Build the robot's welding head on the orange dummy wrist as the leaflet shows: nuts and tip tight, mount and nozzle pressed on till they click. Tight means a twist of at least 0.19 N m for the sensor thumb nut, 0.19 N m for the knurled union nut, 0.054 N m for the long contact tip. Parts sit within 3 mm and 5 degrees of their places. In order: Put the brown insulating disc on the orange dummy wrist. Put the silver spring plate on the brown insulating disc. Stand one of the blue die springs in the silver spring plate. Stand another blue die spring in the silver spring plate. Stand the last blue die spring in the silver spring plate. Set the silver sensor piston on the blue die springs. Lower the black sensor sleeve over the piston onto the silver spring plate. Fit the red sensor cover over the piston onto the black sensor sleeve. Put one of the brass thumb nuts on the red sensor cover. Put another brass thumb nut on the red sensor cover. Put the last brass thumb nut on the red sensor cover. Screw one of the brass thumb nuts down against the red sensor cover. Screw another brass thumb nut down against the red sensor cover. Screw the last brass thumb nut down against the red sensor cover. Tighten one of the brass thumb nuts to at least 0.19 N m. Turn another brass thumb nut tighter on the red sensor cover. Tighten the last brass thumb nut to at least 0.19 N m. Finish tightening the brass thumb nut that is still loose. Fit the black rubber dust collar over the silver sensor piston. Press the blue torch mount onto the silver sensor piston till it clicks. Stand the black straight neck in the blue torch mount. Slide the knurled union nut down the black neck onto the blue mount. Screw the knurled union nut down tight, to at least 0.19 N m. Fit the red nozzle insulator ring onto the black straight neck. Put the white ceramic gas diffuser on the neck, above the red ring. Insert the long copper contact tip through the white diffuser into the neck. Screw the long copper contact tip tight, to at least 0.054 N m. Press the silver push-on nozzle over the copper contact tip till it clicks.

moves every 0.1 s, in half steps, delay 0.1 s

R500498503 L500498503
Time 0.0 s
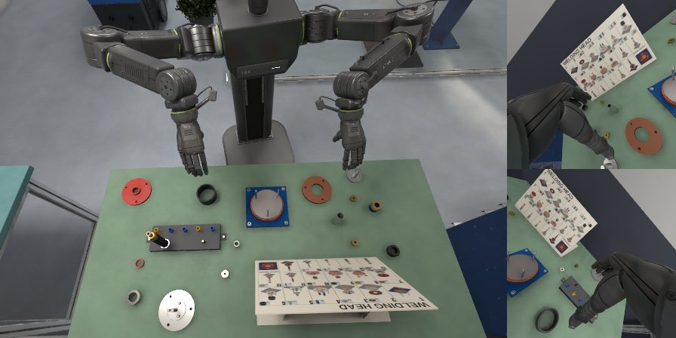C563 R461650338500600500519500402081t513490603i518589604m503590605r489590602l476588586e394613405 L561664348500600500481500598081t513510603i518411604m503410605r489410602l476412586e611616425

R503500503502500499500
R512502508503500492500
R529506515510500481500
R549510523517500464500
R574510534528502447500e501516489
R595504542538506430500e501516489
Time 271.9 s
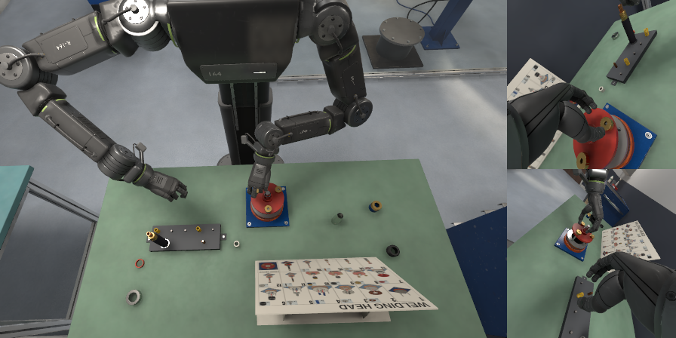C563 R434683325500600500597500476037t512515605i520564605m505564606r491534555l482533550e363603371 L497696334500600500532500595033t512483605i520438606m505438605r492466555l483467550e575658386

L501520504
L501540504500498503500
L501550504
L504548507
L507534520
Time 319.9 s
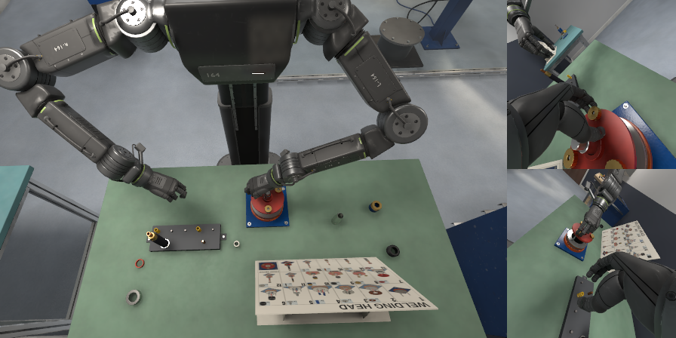C563 R433683325500600500597500476037t512515605i520564605m505564606r491534555l482533550e362603372 L499705335499600499600501507033t513483604i520437605m505439605r492466556l482467550e589627348

L515502514502508499500
Li498524492m501510496
L516502513502506499500
Lm502509497
hold
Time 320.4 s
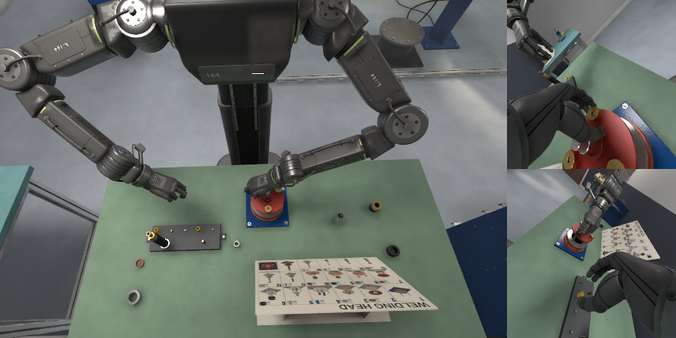C563 R433683325500600500597500476037t512515605i520564605m505564606r491534555l482533550e362603372 L499705335499600499600501504033t513483604i519437605m505439605r492466556l482467550e588626347

L516500513
Li498524492
L513502512t500503500i499521493m502506497
L498502507
L484500503i498521494m502505498
L483500502i497518494
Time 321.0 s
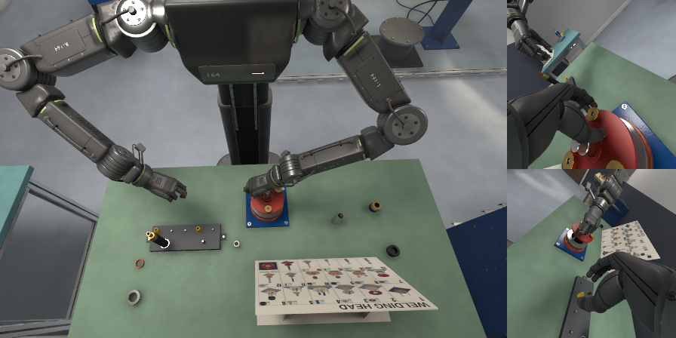C563 R433683325500600500597500476037t512515605i520564605m505564606r491534555l482533550e363603372 L499705335499600500600501504034t513485604i521440604m506439604r492466556l482467550e588626347

Li497515495m501503499
Li498510497m501500500
Li499507498m498495502
Li499504499m498493502
Li500501500
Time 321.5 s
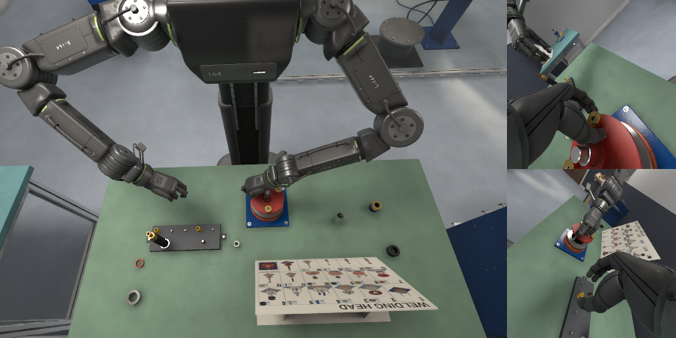C563 R434683326500600500597500476037t512515605i520564605m505564606r491534555l482533550e363603371 L497705335500600500600500503030t513486604i519447603m507439604r492466556l482467550e585627345

L503494500i500499500e499492493
L503478500i500497500e503484492
L503456500t500497500i500499501m500502500e511472491
L507432502500506500500i501495501
L517420504500516500500t500498500i501495501
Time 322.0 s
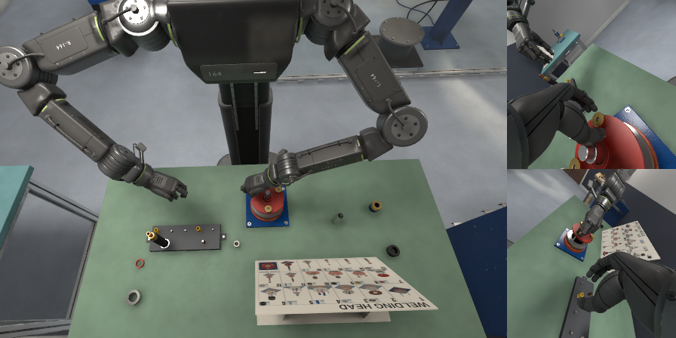C563 R434683325500600500597500476037t512515605i520564605m505564606r491534555l482533550e363603371 L497701335500600500600500503032t513485604i519444604m506436605r492466556l482467550e586625344

L538430504500536500500i501495501
L558452503500558500500e519414476
L575468501500572500500
L579478500500578500500
L576492503501578502500
